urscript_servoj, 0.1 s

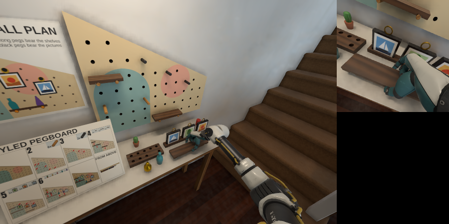R joints 17 52 86 72 -60 0, 519 -466 43, 3 34 -94, 100 -1 2, 34, tips 15 14 124, 15 81 125, 6 44 63, -10 41 57, -21 41 52. Torso joints 248. Base. Head -30 27. Camera 132 -51 645, 71 -44 -55, -49 -87 6
servoj([0.3019, 0.9104, 1.4985, 1.2507, -1.0466, -0.0070])
rq_move(165)
set_thumb([0.015, 0.014, 0.124])
set_index([0.015, 0.081, 0.125])
set_middle([0.006, 0.044, 0.063])
set_ring([-0.010, 0.041, 0.057])
set_little([-0.021, 0.041, 0.052])
set_torso([0.248])
set_base([0.000, 0.000, 0.0000])
set_head([-0.5181, 0.4723])

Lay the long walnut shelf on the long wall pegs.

servoj([0.3040, 0.9117, 1.5008, 1.2515, -1.0488, -0.0039])
rq_move(204)
set_thumb([0.016, 0.032, 0.121])
set_index([0.017, 0.063, 0.123])
set_middle([0.006, 0.045, 0.063])
set_ring([-0.011, 0.042, 0.056])
set_little([-0.021, 0.042, 0.051])
set_base([0.000, 0.000, -0.0001])
set_head([-0.5166, 0.4732])
